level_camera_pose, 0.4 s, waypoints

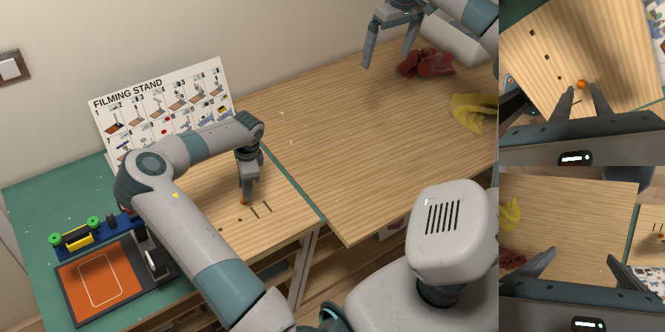R 401 775 1063, 0 100 0, -90 0 -44, 128. L 8 1052 791, 0 100 1, -22 -1 98, 41. Camera 1123, 1 76 64, 100 -2 0
R600694516500600500410500456128 L502763448500600501478499598041

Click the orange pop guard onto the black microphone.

R600694516500600500410500455128 L502773448500600500478500597041
